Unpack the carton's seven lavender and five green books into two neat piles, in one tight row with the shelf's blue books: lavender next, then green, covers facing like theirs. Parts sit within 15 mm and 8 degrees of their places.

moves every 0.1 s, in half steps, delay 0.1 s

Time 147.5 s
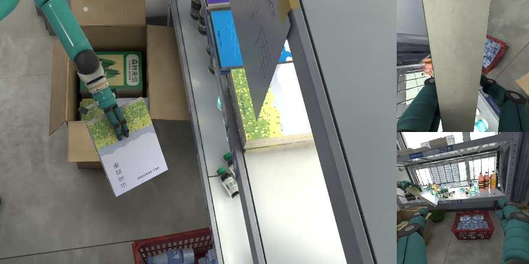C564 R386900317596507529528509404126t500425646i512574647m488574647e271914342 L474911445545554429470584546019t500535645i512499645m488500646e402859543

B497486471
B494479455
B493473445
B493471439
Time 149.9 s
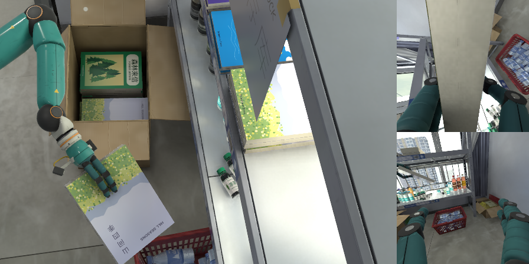C564 R341900282600507498498509400126t500425646i512574647m488574647e238914340 L470867386565531431478595523019t500536645i512499644m488501645e417850500

L513398518487468485500e517494480
L512400516488468484500e524496473
L510400517490468483500e530500462
L513400518490468483500e533500451
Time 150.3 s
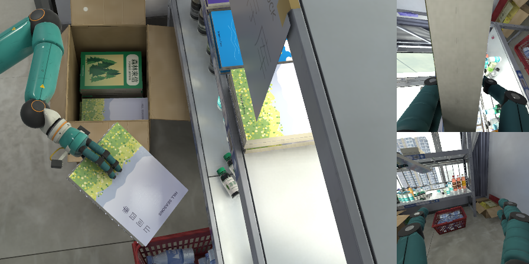C564 R341900282600507498498509400126t500425646i512574647m488574647e238914340 L473846390583519447484598510019t500536645i512499644m488501645e420849496

L513400518492468483500e535498446
L512400516492468483500e534492442
L512398516494468481500e531484439
L513400515495468480500e527478438
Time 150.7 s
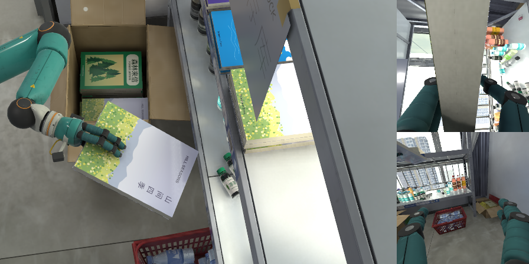C564 R341900282600507498498509400126t500425646i512574647m488574647e238914340 L477824395595507468493600501019t500536645i512499644m488501645e428848484

L515400516495468480500e523474433
L515400516495468480500e517470441
L512400516498468480500e511464447
L512402516498468480500e507462445
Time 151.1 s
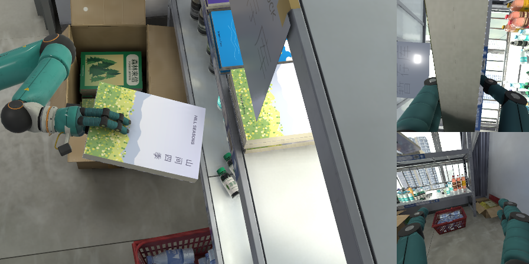C564 R341900282600507498498509400126t500425646i512574647m488574647e238914340 L481803399600495492505600499019t500536645i512499644m488501645e433842470

L511410515499472482500
L509424513501476483500
L505446509502484487500
L504466504502490490500
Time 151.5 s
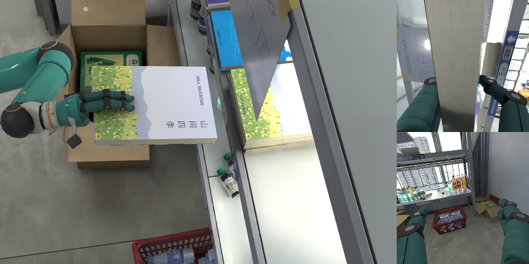C564 R341900282600507498498509400126t500425646i512574647m488574647e238914340 L484785403598484513516599501019t500536645i512499644m488501645e434834459

L501482501
L500490500
hold
hold
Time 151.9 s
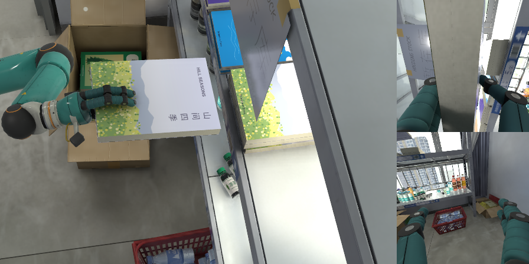C564 R341900282600507498498509400126t500425646i512574647m488574647e238914340 L484782403597482515517598502019t500537645i512500644m488501645e434832457

hold
hold
L499496501
L497496503
Lt500471493i500519488
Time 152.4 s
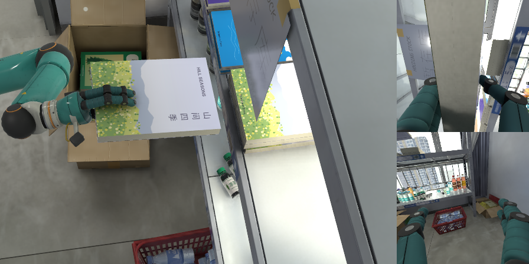C564 R341900282600507498498509400126t500425646i512574647m488574647e238914340 L484782403597482515518598502019t500537645i512500644m488501645e434832457

hold
hold
L536502507500500494500
L574508513502500493500e502516520
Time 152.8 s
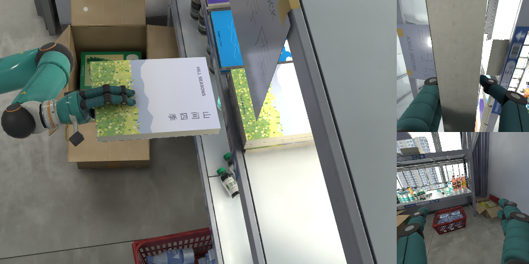C564 R341900282600507498498509400126t500425646i512574647m488574647e238914340 L485782403597482515518598502019t500537645i512500644m488501645e434832457

L594512517e502518520
L590510516502500493500e502516511
L587510515
L587510515502500493500
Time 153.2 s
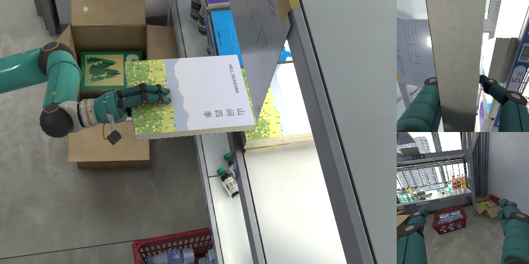C564 R341900282600507498498509400126t500425646i512574647m488574647e238914340 L505785407597480516520598502019t500537645i512500644m488501645e434836460

L586510514502502493500
L580512514502502493500
L573514512
L566518510
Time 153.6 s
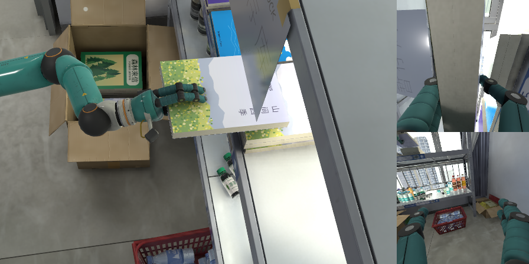C564 R341900282600507498498509400126t500425646i512574647m488574647e238914340 L524789410596478515522597502019t500537645i512500644m488502645e436839458

L559520508e502504487
L549522507501500499500
L535520506500500503500
L524524503500500503500
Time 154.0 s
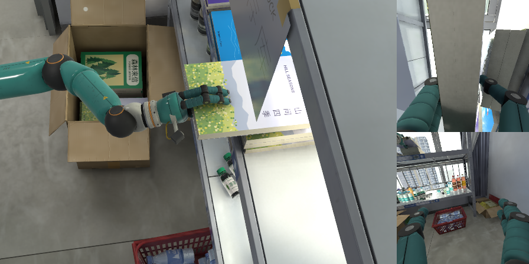C564 R341900282600507498498509400126t500425646i512574647m488574647e238914340 L537796412597480516520598502019t500537645i512501644m488502645e437841454

L514524501500500503500
L507524502500500506500m500520487
L504518502
Lm500522485
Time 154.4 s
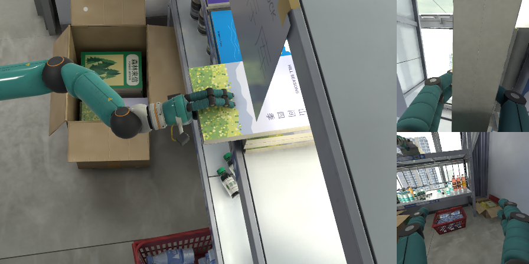C564 R340900282600507498498509400126t500425646i512574647m488574647e238914340 L539798412597482515518598502018t500536645i512500644m488501645e437842453

hold
hold
L503498500499500499500
hold
hold
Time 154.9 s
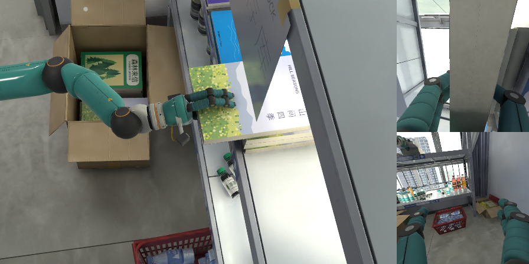C564 R340900282600507498498509400126t500425646i512574647m488574647e238914340 L539798412597481516518598503019t500536646i512500644m488500645e437842453

hold
L500498500
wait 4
L500506500500500500500t500485497i500510494m500512493
L501514501500500503500t500499500i500501500m500501500
L503518503t500502500i500499500m500499500
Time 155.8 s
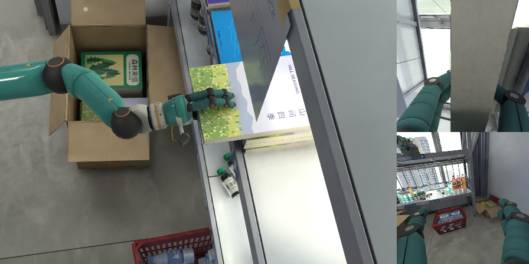C564 R341900282600507498498509400126t500425646i512574647m488574647e238914340 L539798412597482516518598503019t500536646i512499644m488500645e437842453

Lt500504500i500499499m500499499
Lt500505500i500499499m500499499
Lt500508500i500490499m500490499
Lt500515500i500472500m500474499
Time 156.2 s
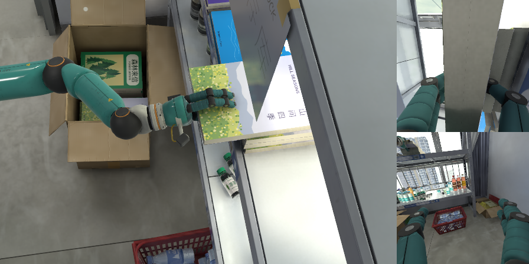C564 R340900282600507498498509400126t500425646i512574647m488574647e238914340 L539800412597482515517598502029t500540646i512494645m488494646e437843454

Lt500511500i500468500m500463498
Lt500505500i500474501m500473500
Li500488501m500488501
L500504500i500497501m500499501
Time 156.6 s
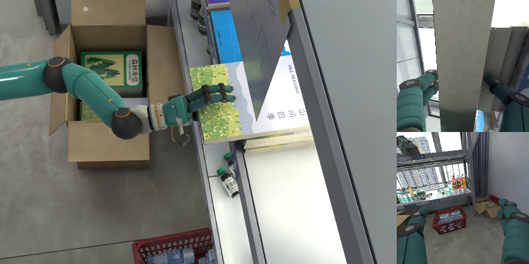C564 R341900282600507498498509400126t500425646i512574647m488574647e238914340 L539800413597483516517599502071t500551646i512463646m488461645e437843454

L497504500
L489504497t500499499
L476508495500502503500t500497500
L458508492500502508500t500495500
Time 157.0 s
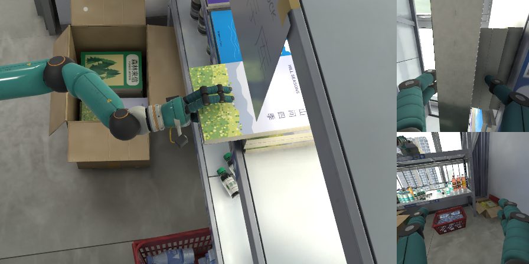C564 R341900282600507498498509400126t500425646i512574647m488574647e238914340 L537802412597483515517599502071t500550645i512462647m488462646e437843455

L439504493498500513500t500494500
L427500488496498517500t500493500
L421494488496498522500t500493500e492476510
L424488488498500521500
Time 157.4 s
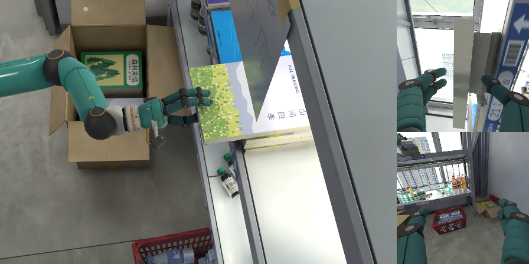C564 R341900282600507498498509400126t500425646i512574647m488574647e238914340 L523802410599494515506600501064t500543646i512462647m488462646e436843459

L431484490496500517500
L449486492476498509500
L476492495442498496500
L497500497414496486500
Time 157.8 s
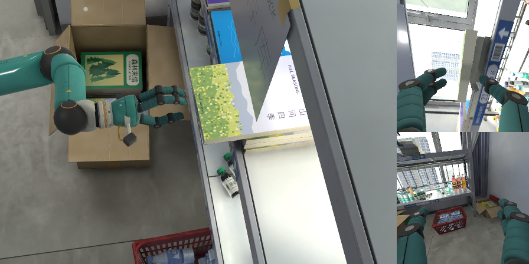C564 R341900282600507498498509400126t500425646i512574647m488574647e238914340 L510799408599505515497599486060t500539646i512462647m488462646e435839459

L503502500403494483500e509524481
L501500499400494483500
L499498499397496482500
L499500499406496483500
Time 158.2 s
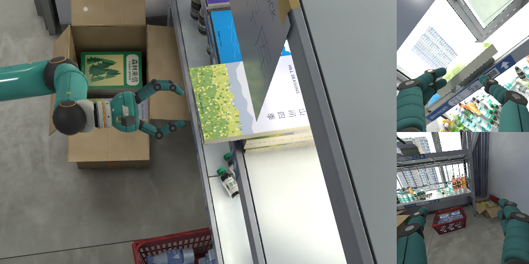C564 R341900282600507498498509400126t500425646i512574647m488574647e238914340 L510799408599505515508563423060t500539646i512462647m488462646e437844454

L500500500419496485500
L506500500444496489500e504516480
L517500501475498496500
L528498504
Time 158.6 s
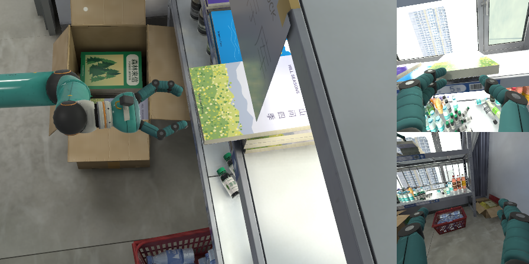C564 R341900282600507498498509400126t500425646i512574647m488574647e238914340 L511800408599505515514516402060t500539646i512462647m488462646e439850449

L536498507
L544500506
L549500507
L552500507
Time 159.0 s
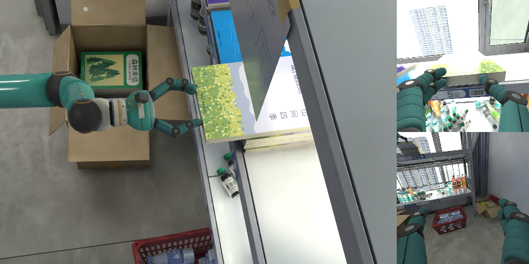C564 R340900282600507498498509400126t500425646i512574647m488574647e238914340 L520800410599506516515515402060t500539646i512462647m488462646e439850447

L552500510e497486497
L552500510m500500501
L550498511
L545500508
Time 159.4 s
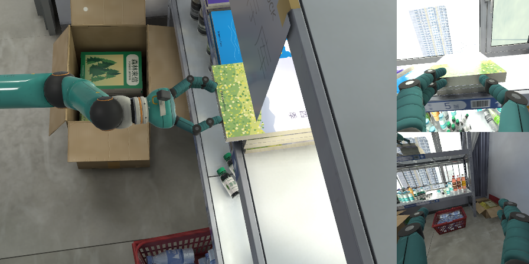C564 R340900282600507498498509400126t500425646i512574647m488574647e238914340 L531799411599505516515515402060t500539646i512462647m488462647e438847445

L538500506
L532500506
L529500506
L522500504
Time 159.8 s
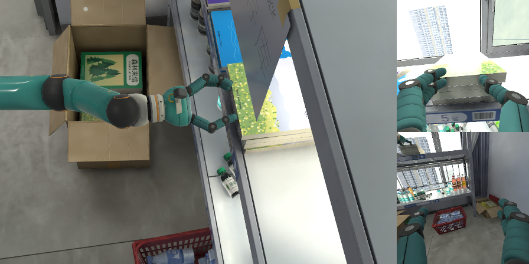C564 R341900282600507498498509400126t500425646i512574647m488574647e238914340 L539799413599505515514515402060t500539646i512462647m488462647e438844441

L511500501
L480500496
L440498490
L414502486500502500500
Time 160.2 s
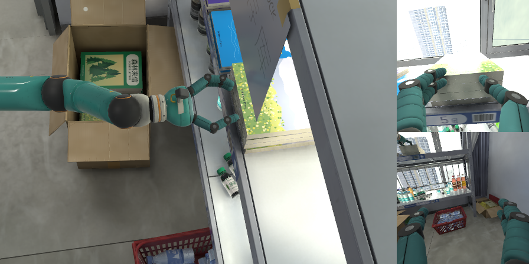C564 R341900282600507498498509400126t500425646i512574647m488574647e238914340 L538799412599505515514515402060t500539646i512462647m488462647e438843441

L412512483500506503500e504532540
L429526484504510504500e502526541
L453534486511512506500
L475528490511510506500
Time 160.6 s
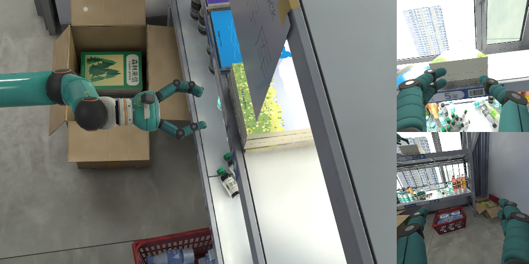C564 R341900282600507498498509400126t500425646i512574647m488574647e238914340 L521803409599506510509518402060t500539646i512462647m488462647e439851450

L489514494506506503500
hold
hold
hold
hold
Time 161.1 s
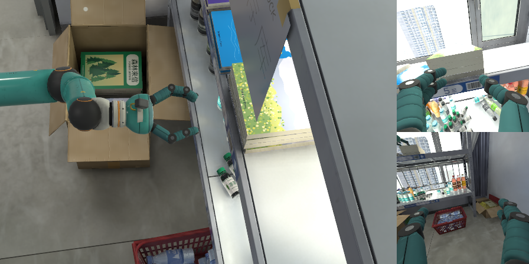C564 R341900282600507498498509400126t500425646i512574647m488574647e238914340 L518805408599508506504521402060t500539646i512462647m488462647e438853453

hold
L503500500
hold
L501500499
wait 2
L487516495508506503500
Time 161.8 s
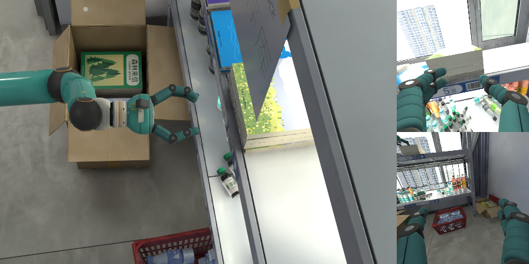C564 R341900282600507498498509400126t500425646i512574647m488574647e238914340 L519805408599508506504521402060t500539646i512462647m488462647e439853452

L476534489514514506500
L474544489517518506500
L476544489517518506500
L478544488517518506500
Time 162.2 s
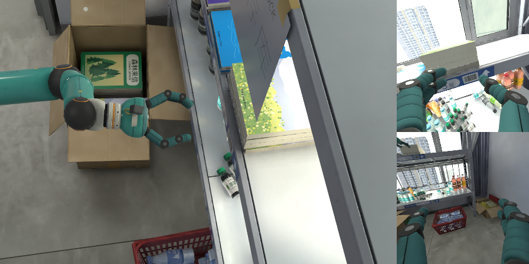C564 R341900282600507498498509400126t500425646i512574647m488574647e238914340 L515812406599511498495530405060t500539646i512462647m488462647e438857457

L478546488518520505500e493516536
L478546488518520505500e489514545
L476546489517520504500
L477546486517520504500
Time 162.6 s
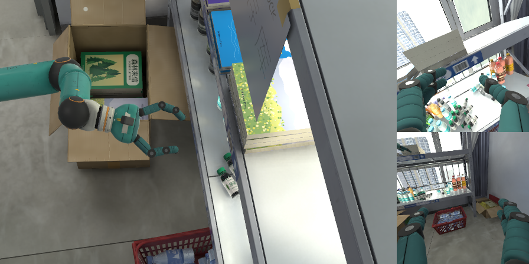C564 R341900282600507498498509400126t500425646i512574647m488574647e238914340 L509821403598515486481542411060t500539646i512462647m488462647e436861466

L478546488517520504500
L478546488517520504500
L478546488518520502500
L478544488518520502500
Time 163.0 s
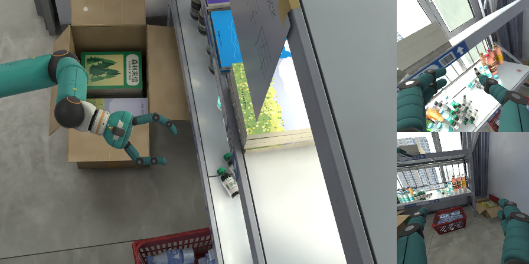C564 R341900282600507498498509400126t500425646i512574647m488574647e238914340 L504832400594520474467552421060t500539646i512462647m488462647e434864473

L478546488518522502500
L478546488517522501500e483502537
L478546488516522499500
L478546488518522499500
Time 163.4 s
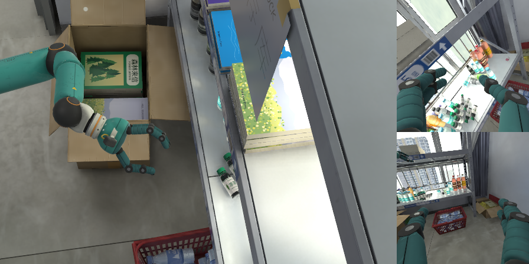C564 R341900282600507498498509400126t500425646i512574647m488574647e238914340 L499842397589525462455562435060t500539646i512462647m488462647e431866481

L478546488518522499500
L477544486517522498500
L478544488517522498500
L478546488517522498500
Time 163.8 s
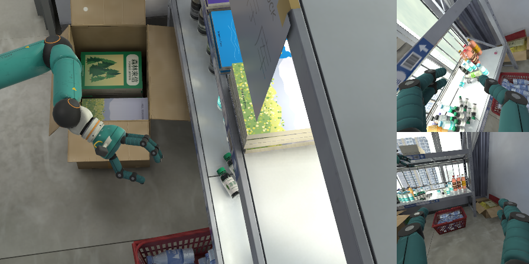C564 R341900282600507498498509400126t500425646i512574647m488574647e238914340 L493852394582529451447570452060t500539646i512462647m488462647e427867487

L478546488516522496500
L478546488516524496500
L476546489516524496500
L476546489517524495500e486490521
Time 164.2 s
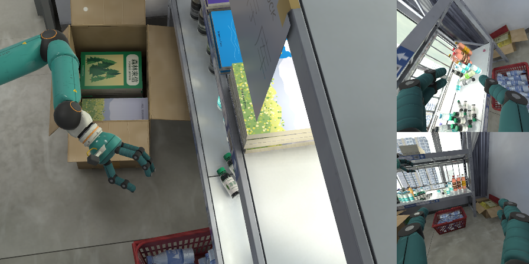C564 R341900282600507498498509400126t500425646i512574647m488574647e238914340 L488862391574533442443577471060t500539646i512462647m488462647e424867492

L478546488517524495500e489488515
L478546488514522495500e491494514
L478546488516524494500
L478546488516524494500
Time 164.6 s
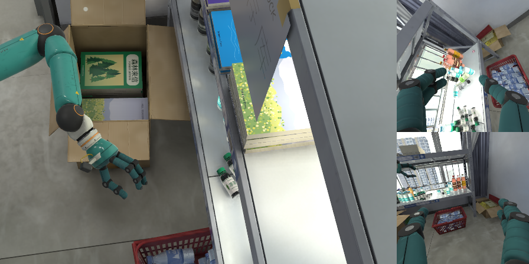C564 R341900282600507498498509400126t500425646i512574647m488574647e238914340 L483872388565538434443582490060t500539646i512462647m488462647e421866496

L478544488515524492500
L478546488515524492500
L478546488515524492500
L478546488513524494500
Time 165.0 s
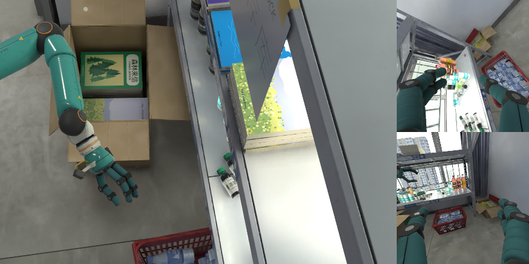C564 R341900282600507498498509400126t500425646i512574647m488574647e238914340 L477882385555542428448585510060t500539646i512462647m488462647e420866497

L478546488513526494500
L477546486513526491500
L477544486513526491500
L477546486513526491500
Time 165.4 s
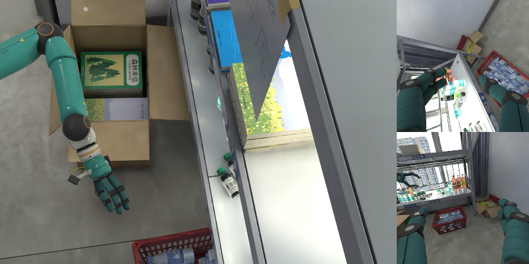C564 R341900282600507498498509400126t500425646i512574647m488574647e238914340 L472892382544546423458586528060t500539646i512462647m488462647e420866497

L478544488512526489500e505500493
L478544488512526489500
L477544486510526491500
L477548486510526491500
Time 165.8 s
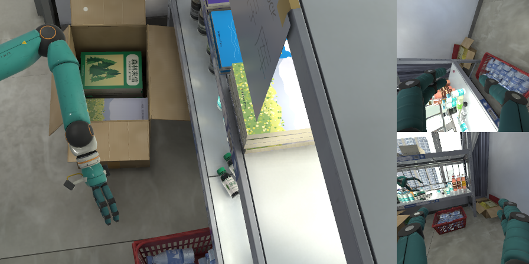C564 R341900282600507498498509400126t500425646i512574647m488574647e238914340 L466904378531551420474586544060t500539646i512462647m488462647e422868495

L478542488510524491500
L485524492507516493500
L496508498
hold
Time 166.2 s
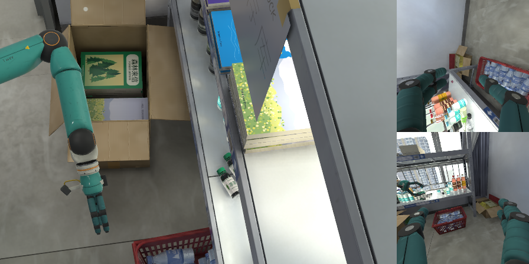C564 R341900282600507498498509400126t500425646i512574647m488574647e238914340 L462911376523554419485584552060t500539646i512462647m488462647e423870493

hold
B500501501
L500500500 B501504508
B501511521
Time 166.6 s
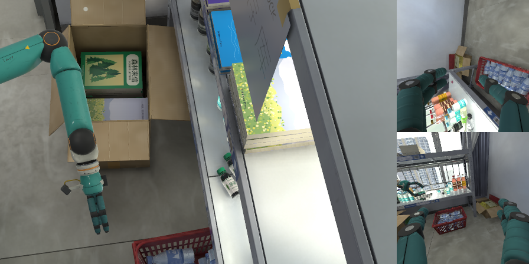C564 R341900282600507499498509400126t500425646i512574647m488574647e238914340 L463911377523554419485584552060t500539646i512462647m488462647e423870493

B502519535
B502526546
B502530553
B502531555
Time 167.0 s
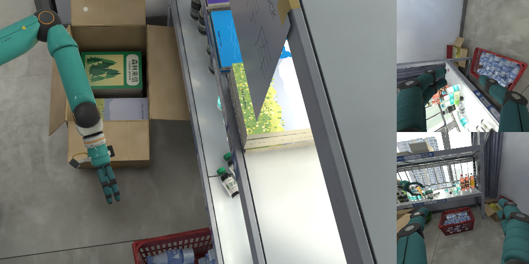C564 R360900295599507510510509401126t500425646i512574647m488574647e249914340 L469911403532554422479584550060t500539646i512462647m488462647e417870511

B502529553
B502525546
B502519535
B501511521
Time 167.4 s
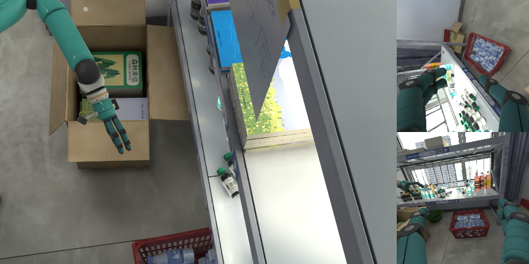C564 R383900317596507526526509404126t500425646i512574647m488574647e268914344 L473911441544554428472584546060t500539646i512462647m488462647e402870543

hold
hold
hold
hold
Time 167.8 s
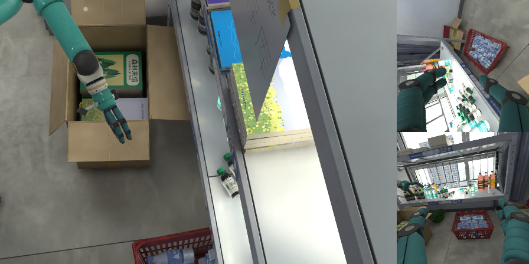C564 R384900318596507527527509404126t500425646i512574647m488574647e269914344 L473911444545554429471584546060t500539646i512462647m488462647e401870545

hold
hold
L489522529507486505500t500502500i500498500m500499500
L476544560514474509500t500510500i500490500m500490500
L470552568515470511500t500518500i500482500m500482500
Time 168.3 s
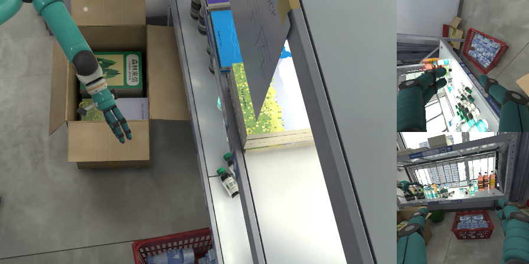C564 R384900318596507527527509404126t500425646i512574647m488574647e269914344 L472913446547556432468583546060t500539646i512462647m488462647e400869545

L471552567514470512500t500524500i500476500m500476499
L473550568512470513500t500524500i500476500m500476499
L473550568512470513500t500515500
L471552567512470513500t500508499
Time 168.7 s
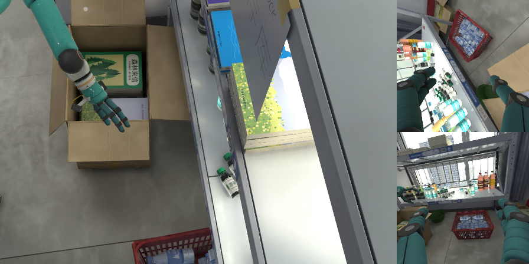C564 R384900318596507528527509404126t500425646i512574647m488574647e269914344 L466925462554567450450574545109t500564646i512437647m488438647e392867551

L471552567511468515500t500503500m500497500
L471552567511470515500
L473552568509470516500t500501500
L473552568508470517500
